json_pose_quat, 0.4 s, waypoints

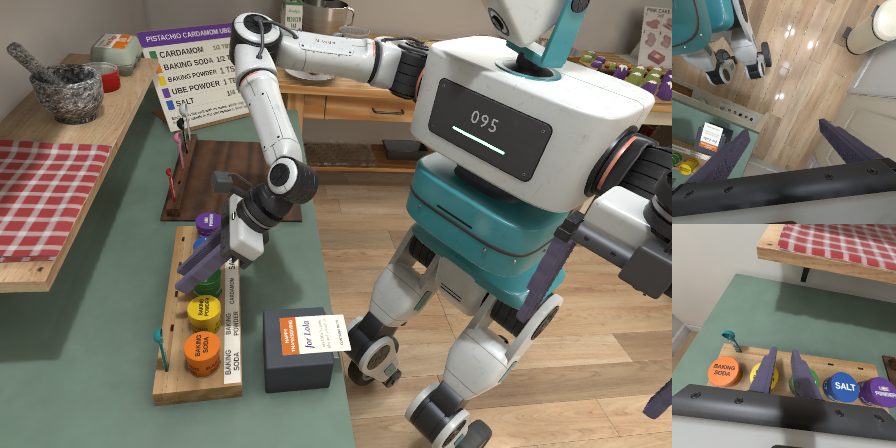R 567 -211 129, 58 -32 -74, -49 -87 0, 27. L 348 301 331, 0 0 -100, 0 100 0, 128. Base. Camera 757 314 684, -56 -56 -62, -76 64 11
{"right": {"position": [0.567, -0.211, 0.129], "rotation": [0.089, 0.904, -0.236, 0.346], "gripper": 0.027}, "left": {"position": [0.348, 0.301, 0.331], "rotation": [0.000, 0.000, -1.000, 0.001], "gripper": 0.128}, "base": [0.000, 0.000, 0.000]}

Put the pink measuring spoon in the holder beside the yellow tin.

{"right": {"position": [0.493, -0.340, 0.148], "rotation": [0.091, 0.903, -0.244, 0.341]}, "left": {"rotation": [0.000, 0.001, -1.000, 0.000]}}
